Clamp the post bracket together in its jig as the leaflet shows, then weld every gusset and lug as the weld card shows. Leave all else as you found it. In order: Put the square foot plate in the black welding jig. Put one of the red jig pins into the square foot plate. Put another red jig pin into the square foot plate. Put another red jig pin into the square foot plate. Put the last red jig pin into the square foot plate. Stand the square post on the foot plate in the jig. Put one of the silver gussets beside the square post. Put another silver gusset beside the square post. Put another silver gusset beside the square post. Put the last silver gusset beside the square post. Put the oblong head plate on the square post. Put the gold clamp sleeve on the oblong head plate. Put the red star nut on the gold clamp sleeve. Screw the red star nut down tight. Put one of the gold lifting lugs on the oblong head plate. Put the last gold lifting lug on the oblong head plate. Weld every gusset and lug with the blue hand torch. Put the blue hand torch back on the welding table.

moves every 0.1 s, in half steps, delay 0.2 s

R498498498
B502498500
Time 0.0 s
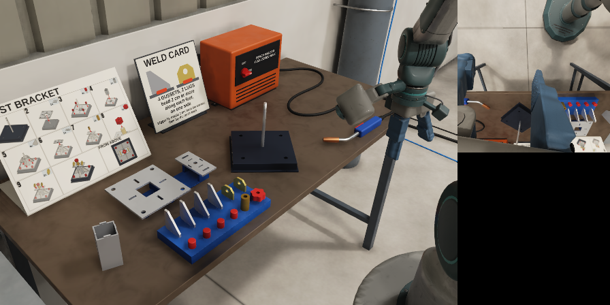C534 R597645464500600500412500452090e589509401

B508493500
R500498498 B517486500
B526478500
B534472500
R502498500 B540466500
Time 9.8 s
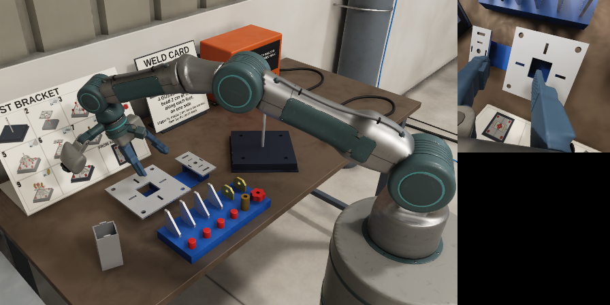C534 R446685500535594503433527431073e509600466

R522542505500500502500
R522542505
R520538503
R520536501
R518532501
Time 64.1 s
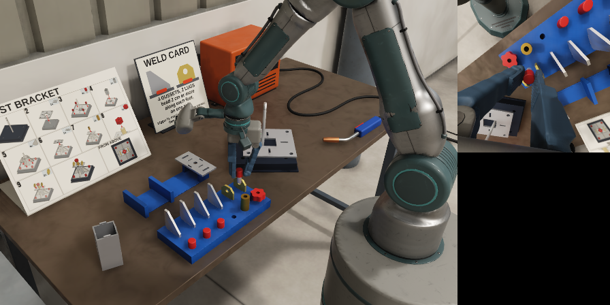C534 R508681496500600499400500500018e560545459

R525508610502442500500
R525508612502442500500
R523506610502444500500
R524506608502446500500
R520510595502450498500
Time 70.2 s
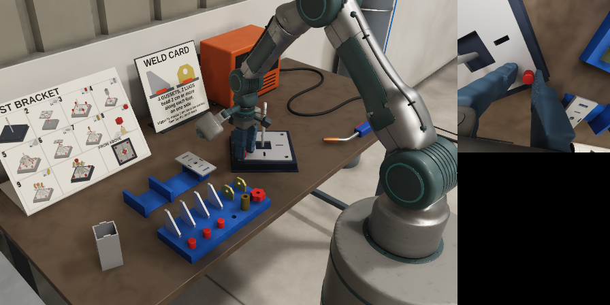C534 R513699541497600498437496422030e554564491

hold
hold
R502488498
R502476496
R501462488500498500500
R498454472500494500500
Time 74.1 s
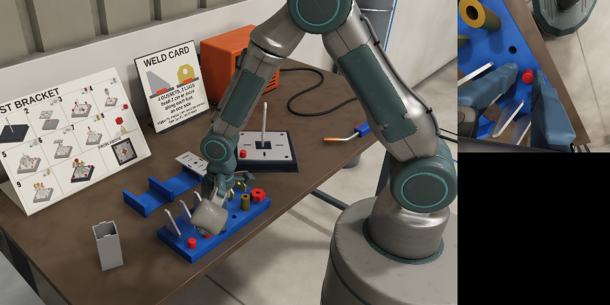C534 R497701463501600500499500400030e541553450

hold
R502500500500500500470
hold
hold
hold
hold
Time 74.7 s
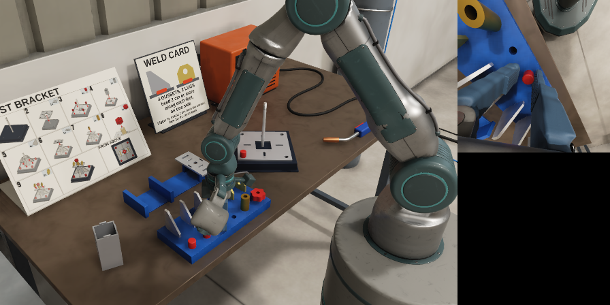C534 R497701464500600500499500400027e541553450

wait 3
R502494500
R504482500
R506462500
R512444505
R529432512502496500500
R547428523502492500500
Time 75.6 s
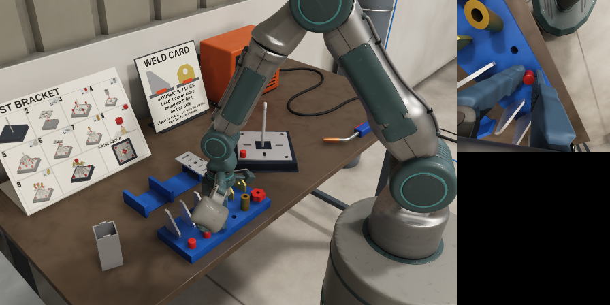C534 R497698464500600500499500400018e543551450

R560436536500490500500
R567450550500488498500
R568468568500484498500
R561482582500480498500
R556494594502480498500
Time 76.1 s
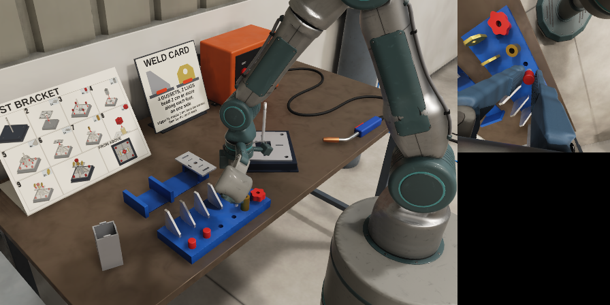C534 R509683471499600500506500400018e562541449

R550502599502480498500
R550504601502480498500
R550506603502478498500
R550504603504478498500
R550504601504480498500
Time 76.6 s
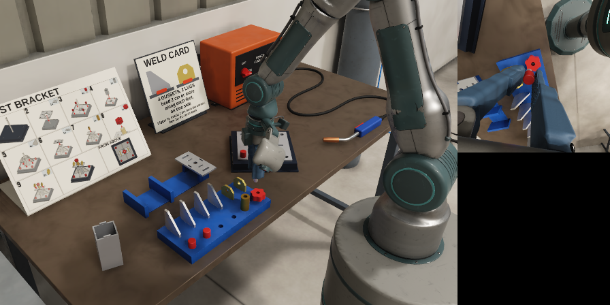C534 R523681495499600499524499403018e568541459

R550504601502480498500
R550506603502478500500
R548506603502478500500
R550506603502480498500
R550504603502480498500
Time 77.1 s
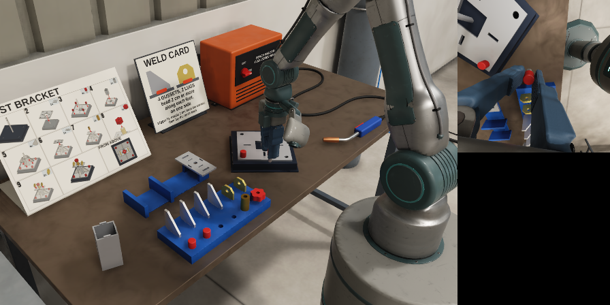C534 R536683521499600499543499409018e571545472

R548506603502480498500
R546504603504478498500
R542504603504478498500
R530502604502480500500
R516502603502482500500
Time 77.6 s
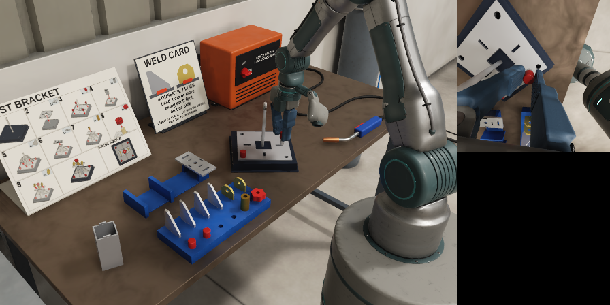C534 R548684548500600499559499419018e575552487

R500506592502484500500
R491510576502488500500
R489518549502492500500
R492524526
R495522510
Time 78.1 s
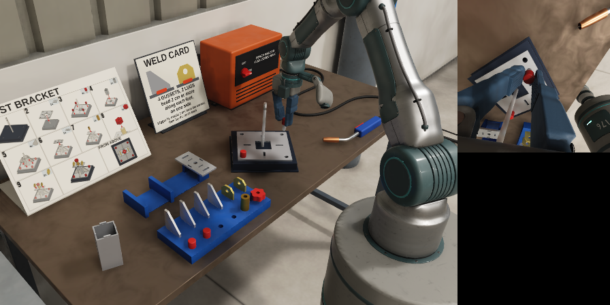C534 R551686572500600499571499429018e576563501

R498514502
R500506498502500500500
hold
hold
hold
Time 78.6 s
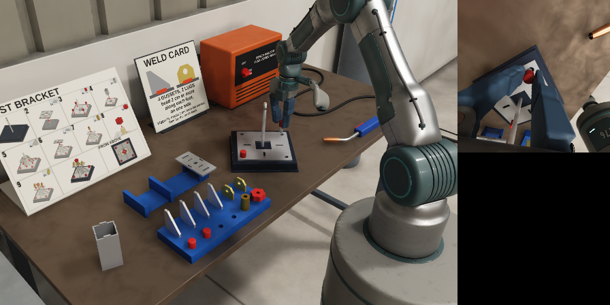C534 R550691576500600500572500430018e575567505

hold
hold
hold
R498498496
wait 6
R502502496500500494500
R504508492501500490500
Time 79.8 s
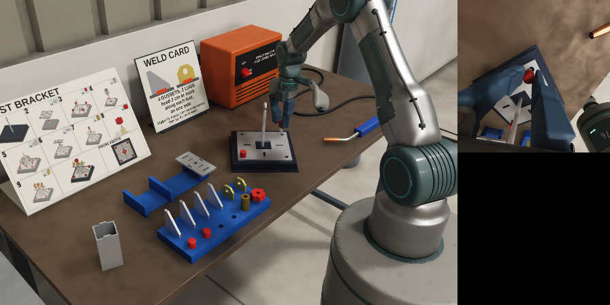C534 R550691576500600500572500430018e574567505

R502512494
R500512496
R500506500
R496502502
R494498504
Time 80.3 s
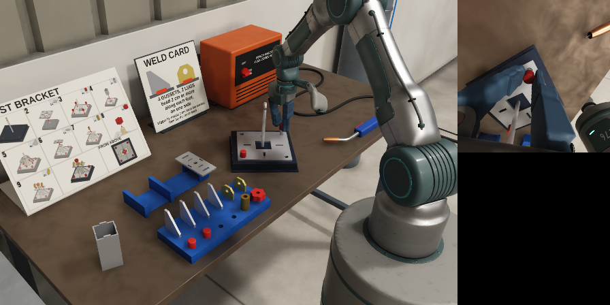C534 R551693575504600500572497430018e573568505

R492498504502500500500
R494500502
R498502498
R500508498
R500514498
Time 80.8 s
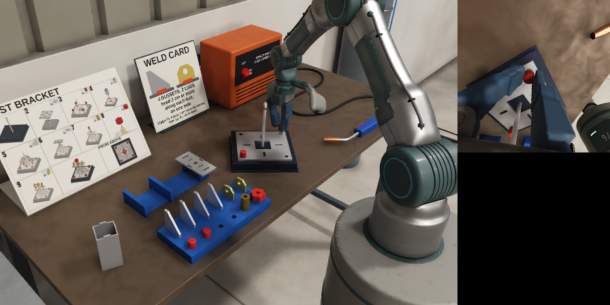C534 R550694576505600500572497430018e572569506

R500516498
R500516498
hold
R500502498
hold
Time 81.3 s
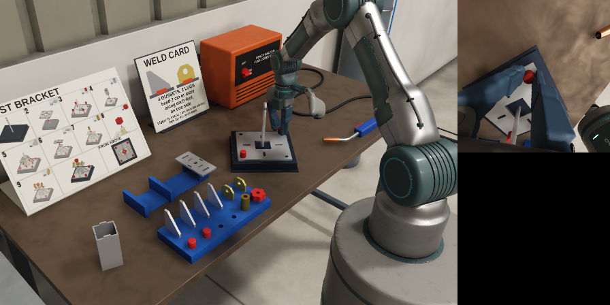C534 R550697576504600501572497430018e572571507

hold
R500500496500500500512
hold
hold
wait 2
R502496496
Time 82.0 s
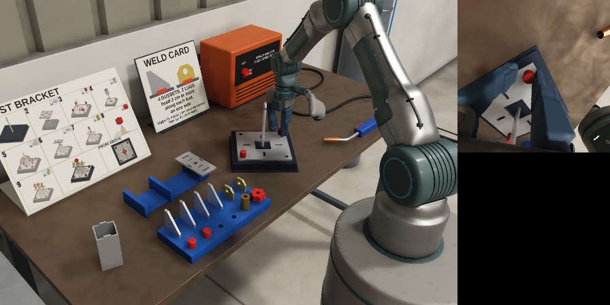C534 R550699576504600501572497430030e572571508

R504496494
hold
hold
hold
R500488498
R500474496
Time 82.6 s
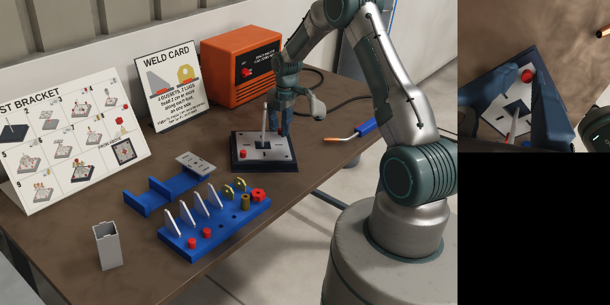C534 R550699575504600501572497430030e572570507

R501452490
R503436478500502500500
R507426458500506500500
R508424440500508500500
R504432426500512500500
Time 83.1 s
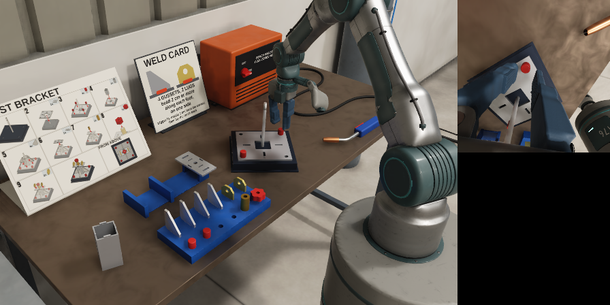C534 R551688572504600501571498430030e573565503

R497446416500514500500
R481468409498514500500
R468488404498516502500
R456504401498518502500
R452510399498518502500
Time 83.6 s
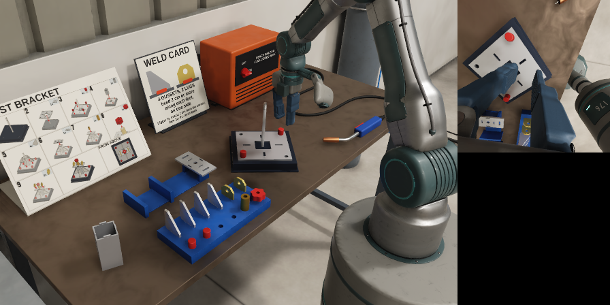C534 R549675552504600501562498422030e577550486

R450512399498518500500
R450512399498520502500
R450514399498520502500
R452514399498518502500
R450514399498518502500
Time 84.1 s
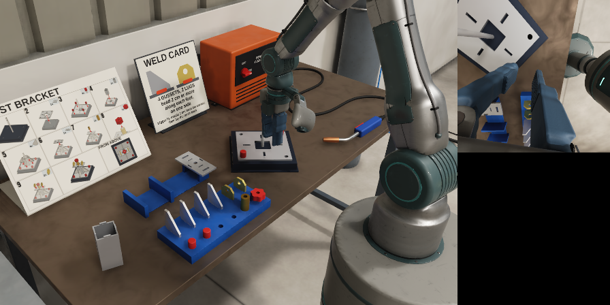C534 R537678526503600500548499412030e572545473

R450512399500518502500
R450512399500518502500
R450514401498518504500
R450514401498518504500
R452514399498518502500
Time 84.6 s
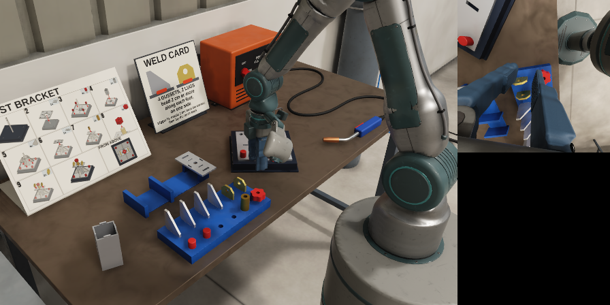C534 R524682501503600501532500405030e567543463

R450512399498520502500
R450512401498520504500
R450512403498518504500
R448512405498518504500
R437510412498518502500
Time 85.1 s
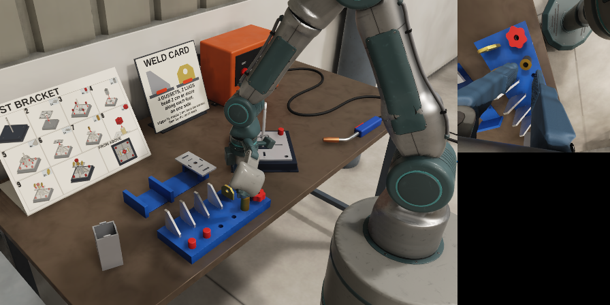C534 R511686475502600501515500401030e559543453

R428508424498516502500
R427508442498514502500
R434512460498510504500
R455520475498506502500
R475524486500504502500
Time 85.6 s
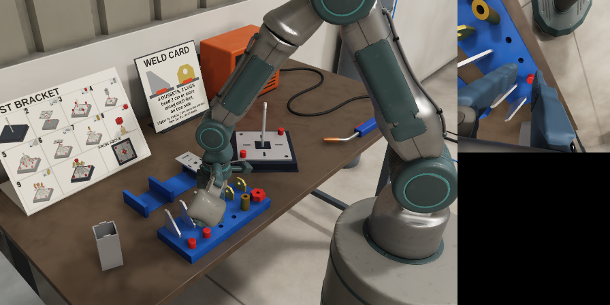C534 R495689457501600501502501400030e549547444

R490522493
R498514498
R502506500
hold
hold
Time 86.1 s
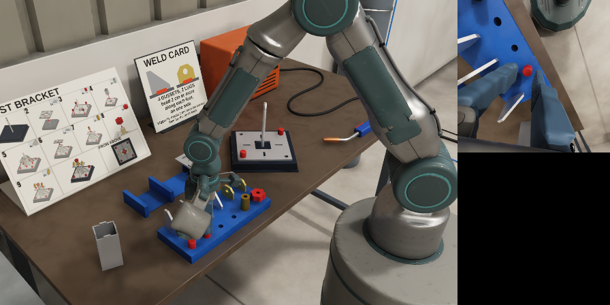C534 R489694454500600500498500400030e542551443

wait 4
R504498500
hold
R504496500
hold
hold
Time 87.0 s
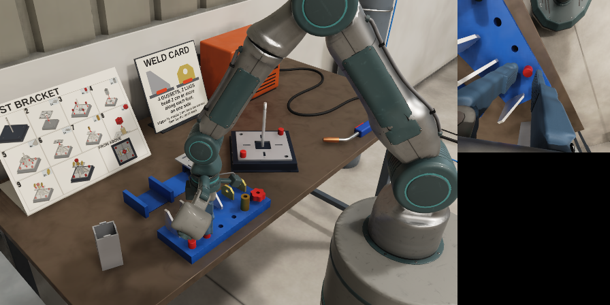C534 R489695454500600500499500400030e542552443

R502508500
R502520500
R502526502
R502526502
R504520502
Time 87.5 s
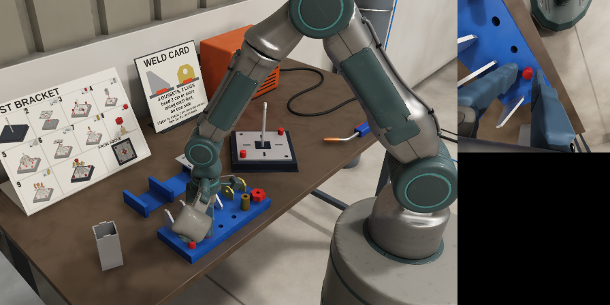C534 R489697454500600500498500400030e540553444

R502512502
R502504500
hold
R502500500500500500470
hold
hold
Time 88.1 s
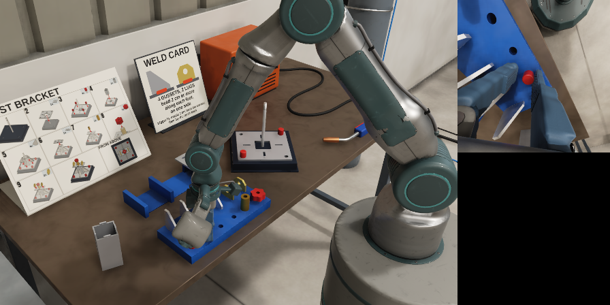C534 R489701455500600500499500400030e537555445

hold
hold
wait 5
R502492500
R502482500
R504462504
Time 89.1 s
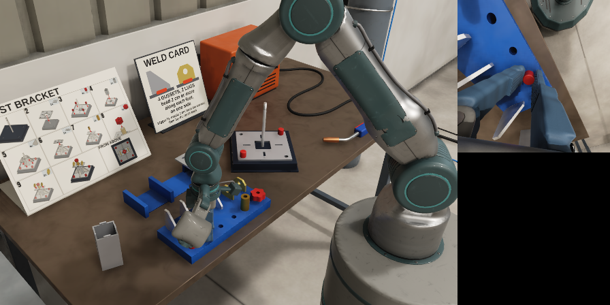C534 R489701455500600500499500400018e537555445

R505446512
R510436533
R515436557
R519444577
R522454594
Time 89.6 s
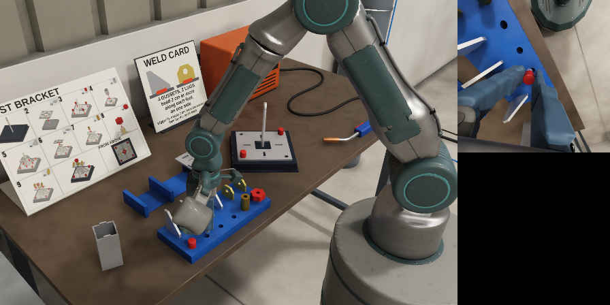C534 R489694456500600500499500400018e544550445

R524462604
R524468606
R524480606
R526492608
R527504610
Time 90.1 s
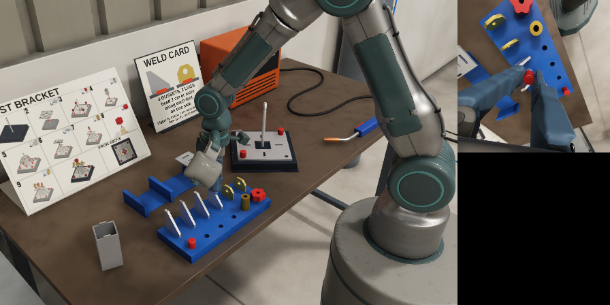C534 R494682479500600499499499400018e553546454

R525508612
R525512610
R525512610
R527512610
R527512612
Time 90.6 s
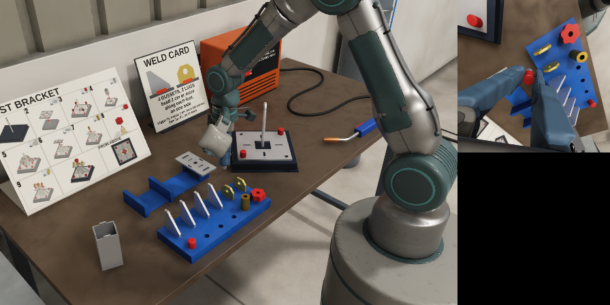C534 R500682510500600499499499400018e554550468

R525510612
R525508612
R525506610
R525502610
R525498610
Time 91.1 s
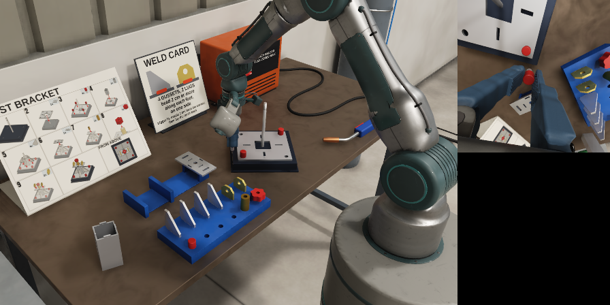C534 R506684536500600499499499400018e555559484

R526494608
R522500596
R517506579
R511516551
R506522526
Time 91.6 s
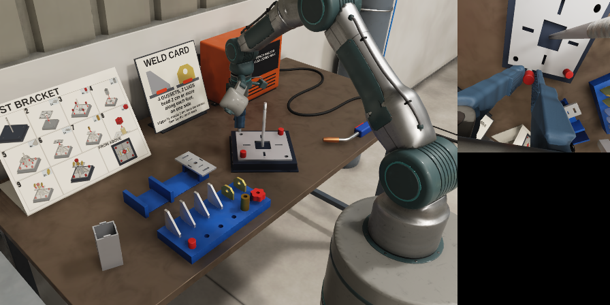C534 R513685567500600499499499400018e556570499

R504522508
R502514500
R502506498
hold
hold
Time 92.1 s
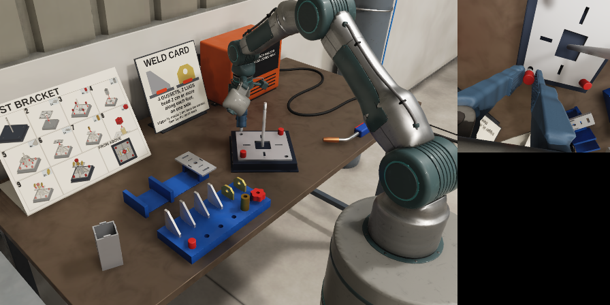C534 R514690575500600500499500400018e556576504

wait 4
R500496496
hold
hold
R500498498
hold
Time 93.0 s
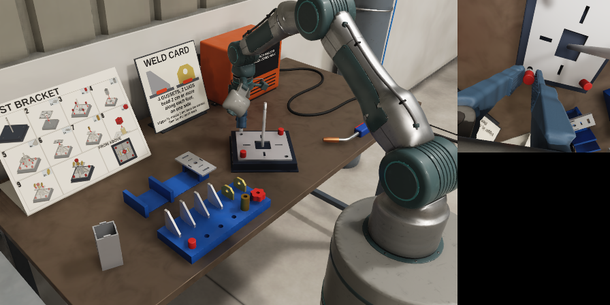C534 R514691574500600500498500400018e556576504

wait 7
R502502500498500498500
R502508500496500498500
R502516498
R502516498
R502518498
R502520498
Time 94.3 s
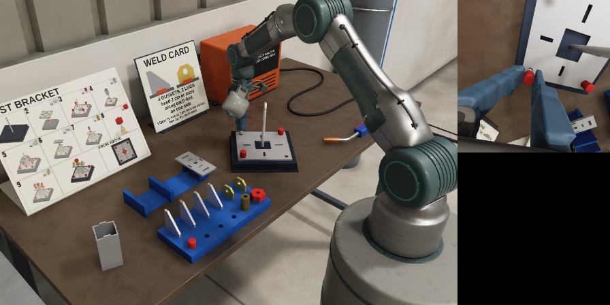C534 R514693575501600498499498400018e555578506

R502520498
R502518498
hold
R502502498
hold
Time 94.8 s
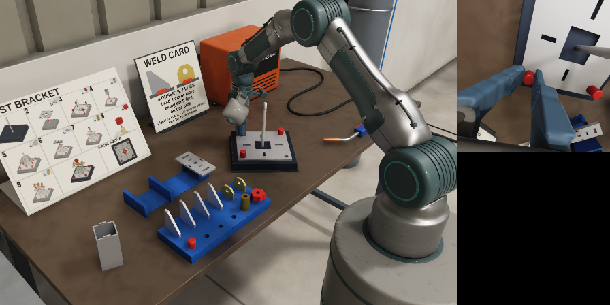C534 R514699575501600498499498400018e554581507

hold
R502498498500500500512
hold
hold
hold
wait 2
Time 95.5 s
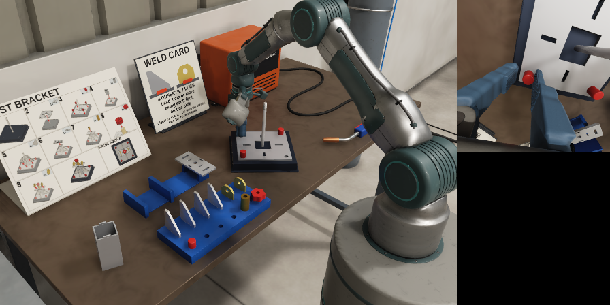C534 R514699574501600498499498400030e554581507

hold
R500496496
R500496494
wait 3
R502486498
R502474496
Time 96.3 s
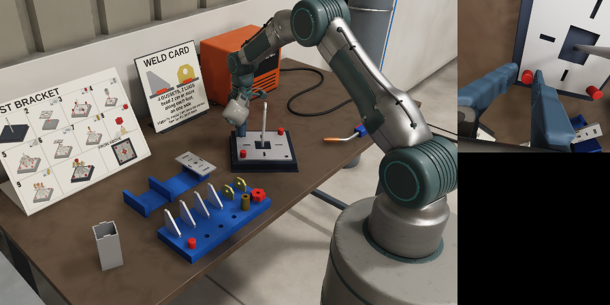C534 R514699574501600498499498400030e554581507

R499458486
R494450468
R486452441
R479460417
R474472398
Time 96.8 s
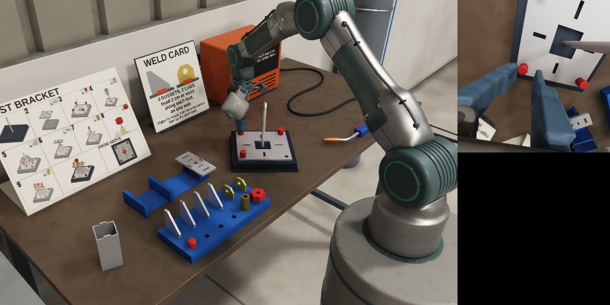C534 R513690570501600499498499400030e555575503

R473476390
R471480386
R471482386
R471486386
R473486386500500502500
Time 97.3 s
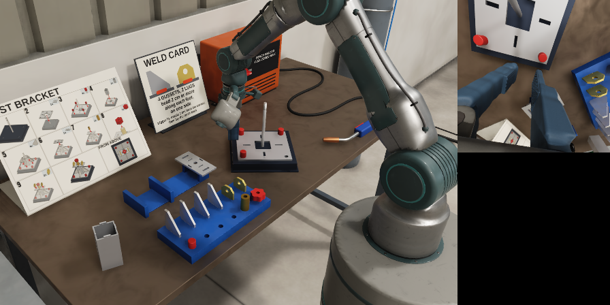C534 R506684543501600499498499400030e554562488

R473488386
R473488386
R471488386
R471488386
R471488384
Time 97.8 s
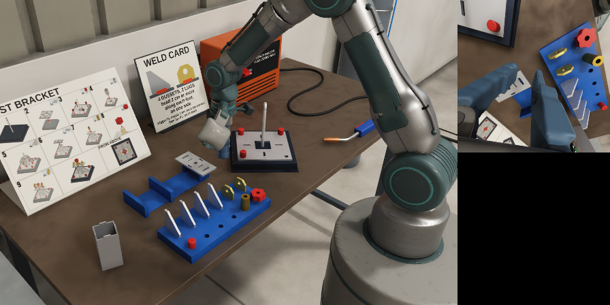C534 R498681514501600500498500400030e553553471

R473488386
R473490386
R473494388
R471506388
R471514388
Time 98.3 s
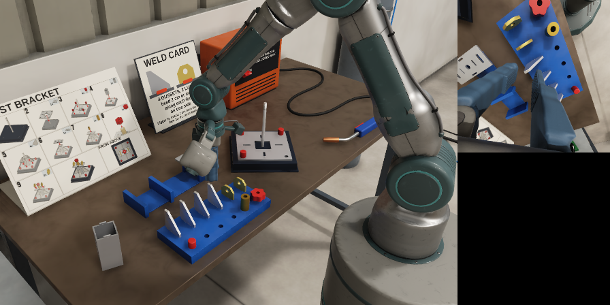C534 R491679484501600500498500400030e552548457

R473524388
R473528390500500502500
R476532402
R479534417
R486536441
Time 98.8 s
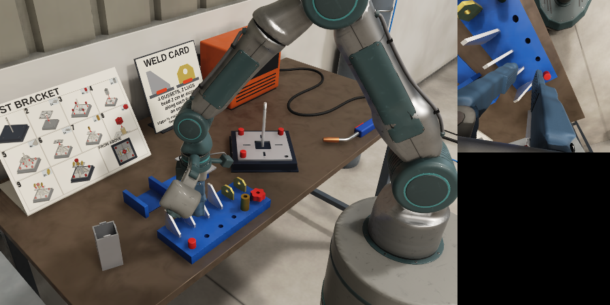C534 R483685456501600501498501400030e546549444

R490534465
R497528486
R500518494
R502508498
hold
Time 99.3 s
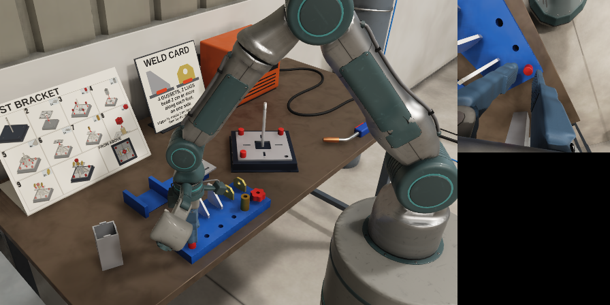C534 R480694445500600500498500400030e538553439

hold
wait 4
R504498500
hold
R504496500
hold
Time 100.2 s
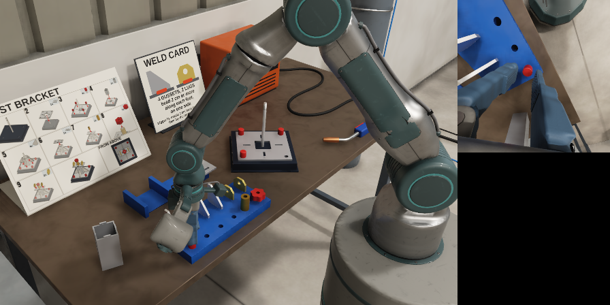C534 R480694445500600500498500400030e538554439

hold
R502508500
R502520500
R502528500
R504528502
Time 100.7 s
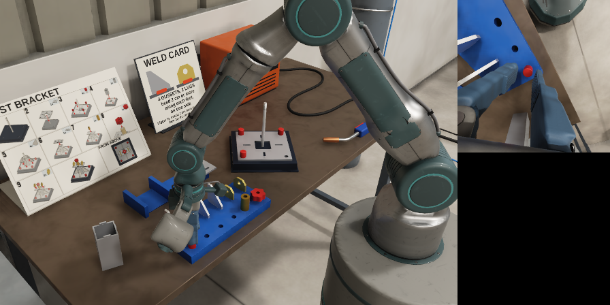C534 R480694445500600500498500400030e537554439

R504520502
R504512502
hold
R502500500
R502500500500500500470
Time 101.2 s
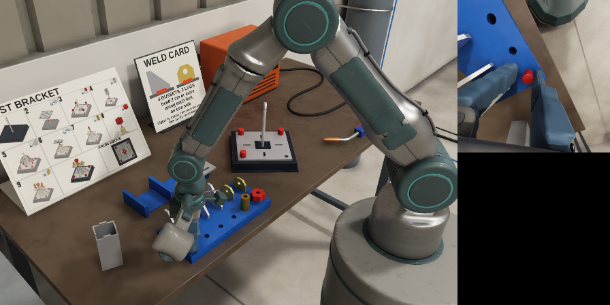C534 R480701445500600500498500400030e533558440

hold
hold
hold
hold
hold
